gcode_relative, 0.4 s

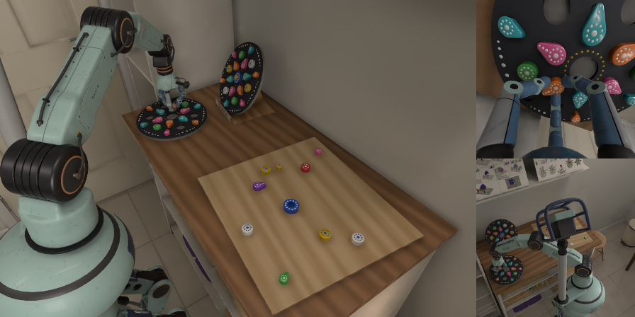R 405 480 29, 1 0 -100, -100 2 -1, 21, tips 0 -18 145, 16 9 145, -16 9 145. Base. Camera 66 -633 721, 37 66 -66, 85 -52 -5

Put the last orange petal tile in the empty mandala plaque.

G91 G1 X0.0 Y0.0 Z0.0 A0.0 B0.0 C0.0 S29.5
M100 (thumb) 0.0 -27.3 12.7
M100 (index) 31.6 19.3 20.1
M100 (middle) -31.0 18.5 19.4
